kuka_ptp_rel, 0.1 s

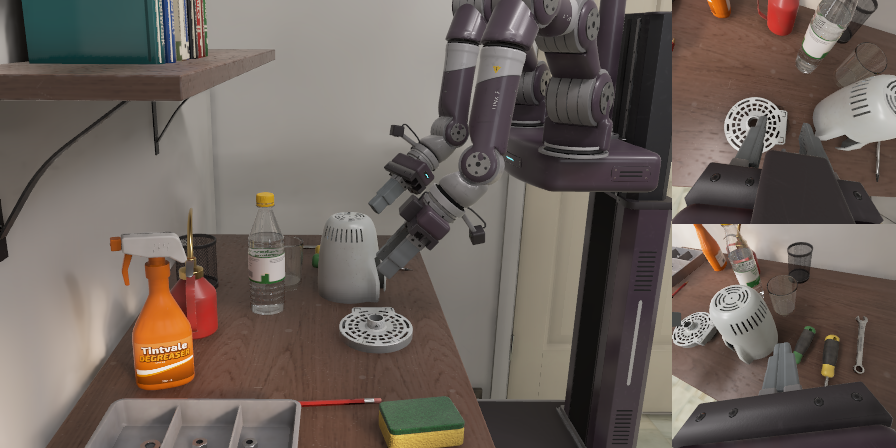R joints -50 46 10 114 28 -41 168, 441 157 904, 70 34 -63, 49 -87 7, 0. L joints 47 34 30 102 -70 -34 26, 440 426 876, 65 -8 -76, -4 -100 7, 47. Torso joints 709. Camera 529 1469 1246, 0 -96 -28, -100 0 1

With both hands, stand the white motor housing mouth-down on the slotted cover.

L: PTP_REL {A1 -0.60, A2 -0.64, A3 -2.05, A4 1.59, A5 -4.74, A6 -0.48, A7 4.06}
